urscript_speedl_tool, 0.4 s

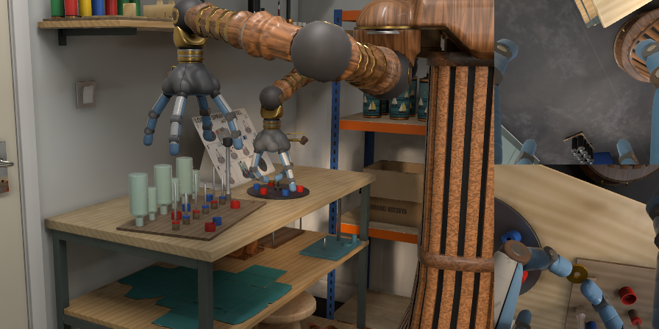R 83 458 2147, 0 100 0, -85 0 -53, 23, tips 0 -22 162, 121 0 174, 0 21 163, -121 0 174. L -127 222 1491, 0 100 0, 27 0 96, 195, tips 0 110 179, 110 0 179, 0 -110 179, -110 0 179. Base. Camera 1357, 0 18 98, 100 0 0

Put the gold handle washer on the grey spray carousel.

speedl(in_tool([-0.172, -0.151, -0.011, 0.00, 0.00, 0.11]), a=5) # right
rq_move(244) # right
set_thumb([0.000, 0.000, 0.000]) # right
set_index([0.000, 0.000, 0.000]) # right
set_middle([0.000, 0.000, 0.000]) # right
set_ring([0.000, 0.000, 0.000]) # right
speedl(in_tool([0.000, 0.001, -0.001, 0.00, 0.00, 0.00]), a=5) # left
rq_move(0) # left
set_thumb([0.000, 0.000, 0.000]) # left
set_index([0.000, 0.000, 0.000]) # left
set_middle([0.000, 0.000, 0.000]) # left
set_ring([0.000, 0.000, 0.000]) # left
set_base([0.000, 0.000, 0.000])
